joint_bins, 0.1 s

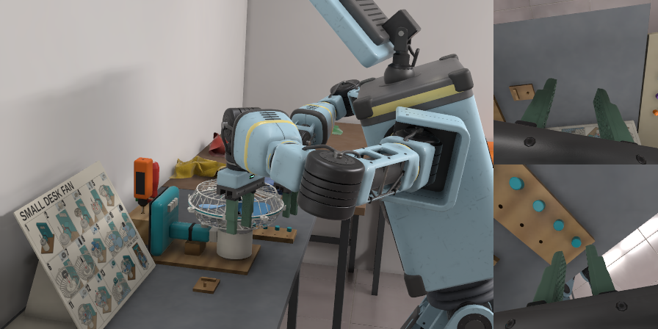R joints 108 64 -109 132 -106 75 -79, 347 -270 73, 0 0 -100, -50 -86 0, 25. L joints 117 70 -87 126 97 -96 -144, 382 315 232, 0 0 -100, 35 94 0, 46. Torso joints 452. Base. Camera 121 1691 734, 17 -95 -26, -98 -19 5

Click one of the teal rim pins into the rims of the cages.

123 126 126 125 122 124 128 59 128 128 128 128 128 128 128 106 128 128 128 128
